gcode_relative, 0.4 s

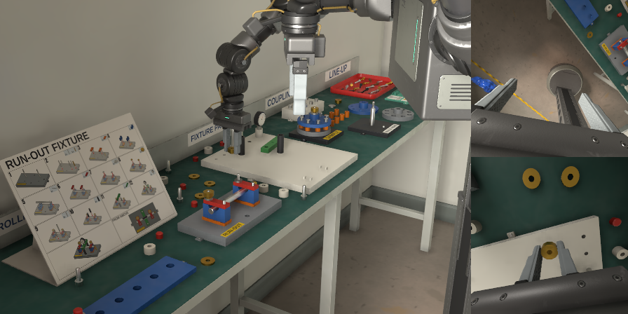R 538 -427 57, 1 0 -100, 81 -58 1, 27. L 400 330 442, 0 0 -100, 0 -100 0, 110. Base. Camera 487 1482 781, 2 -93 -37, -100 -2 0

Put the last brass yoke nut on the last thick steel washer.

T1 G91 G1 X-4.7 Y58.8 Z17.1 A0.3 B-0.3 C15.6 S1.4
